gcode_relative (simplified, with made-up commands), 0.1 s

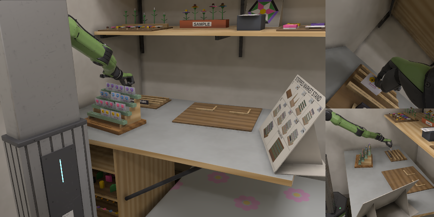R 294 -815 92, -9 -36 -93, 19 -92 34, 0, tips 21 47 122, 21 58 126, 6 34 78, -10 33 67. Base. Camera -1085 539 559, 61 -74 -30, -78 -63 -3

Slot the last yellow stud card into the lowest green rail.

G91 G1 X-21.3 Y-3.6 Z6.4 A-1.0 B3.5 C-3.1 S0.0
